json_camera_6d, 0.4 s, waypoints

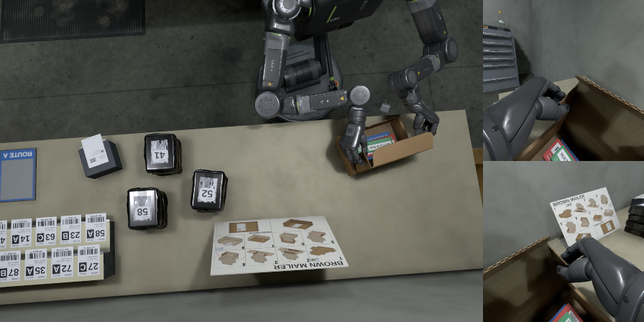R 420 -6 1186, 49 70 52, -68 68 -27, 0, tips 18 42 124, 22 60 127, 4 53 125, -13 46 121, -28 50 109. L 622 -75 1193, -3 87 49, -97 -15 20, 0, tips 18 -45 124, 20 -62 127, 3 -55 126, -12 -49 121, -28 -51 109. Base. Camera 1339, 0 -15 -99
{"right": {"position": [0.420, -0.006, 1.186], "rotation": [0.542, 0.220, -0.811, -0.683, 0.678, -0.272], "gripper": 0.000, "thumb": [0.018, 0.042, 0.124], "index": [0.022, 0.060, 0.127], "middle": [0.004, 0.053, 0.125], "ring": [-0.013, 0.046, 0.121], "little": [-0.028, 0.050, 0.109]}, "left": {"position": [0.622, -0.075, 1.193], "rotation": [-0.244, 0.473, -0.847, -0.969, -0.147, 0.197], "gripper": 0.000, "thumb": [0.018, -0.045, 0.124], "index": [0.020, -0.062, 0.127], "middle": [0.003, -0.055, 0.126], "ring": [-0.012, -0.049, 0.121], "little": [-0.028, -0.051, 0.109]}, "base": [0.000, 0.000, 0.000]}

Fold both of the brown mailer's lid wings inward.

{"right": {"position": [0.425, -0.017, 1.198], "rotation": [0.551, 0.214, -0.807, -0.666, 0.696, -0.270], "gripper": 0.000, "thumb": [0.014, 0.053, 0.120], "index": [0.021, 0.046, 0.122], "middle": [0.005, 0.046, 0.122], "ring": [-0.012, 0.046, 0.121], "little": [-0.028, 0.050, 0.109]}, "left": {"position": [0.613, -0.080, 1.205], "rotation": [-0.251, 0.446, -0.859, -0.966, -0.168, 0.196], "gripper": 0.000, "thumb": [0.015, -0.055, 0.119], "index": [0.020, -0.045, 0.122], "middle": [0.004, -0.052, 0.125], "ring": [-0.012, -0.049, 0.120], "little": [-0.028, -0.051, 0.109]}, "base": [0.000, 0.000, 0.001]}
